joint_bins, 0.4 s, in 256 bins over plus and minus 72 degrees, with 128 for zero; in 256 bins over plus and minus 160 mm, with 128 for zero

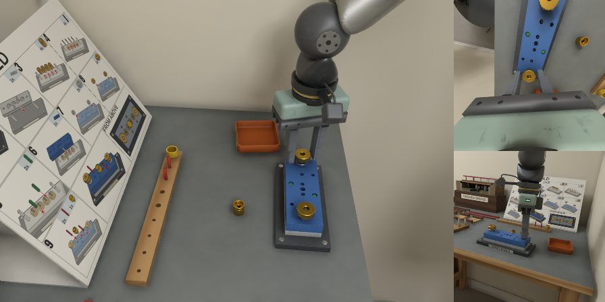R joints 67 44 50 110 -46 48 -100, 465 -236 67, 0 0 -100, 95 31 0, 34. Torso joints 556. Base. Camera 546 321 532, 7 -76 -64, -100 -9 0

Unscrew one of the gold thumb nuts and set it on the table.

113 119 107 128 148 119 202 79 128 128 128 128
